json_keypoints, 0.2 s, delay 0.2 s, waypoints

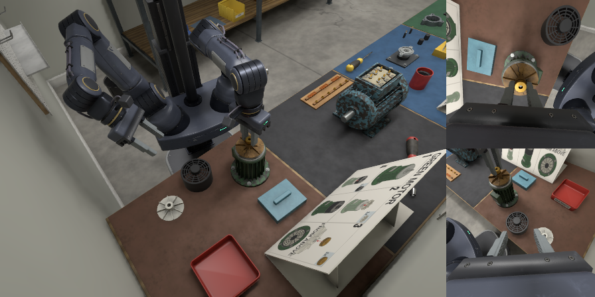R 419 -241 209, 36 51 -78, 82 -58 0, 56. L 511 17 172, 0 0 -100, -94 -35 0, 25. Base. Camera 976 -234 795, -59 21 -78, 43 90 -9
{"right": {"points": [376.3, -302.0, 303.3, 388.6, -219.2, 209.5, 450.3, -262.8, 209.4]}, "left": {"points": [510.7, 17.0, 291.7, 489.5, 9.1, 171.7, 531.5, 24.6, 171.6]}, "base": [0.0, 0.0, 0.000]}

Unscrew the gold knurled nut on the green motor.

{"right": {"points": [376.2, -302.3, 303.3, 388.6, -219.4, 209.5, 450.2, -263.0, 209.4]}, "left": {"points": [510.3, 16.1, 294.1, 506.6, 6.6, 174.1, 513.5, 25.4, 174.1]}, "base": [-0.3, -0.1, 0.000]}
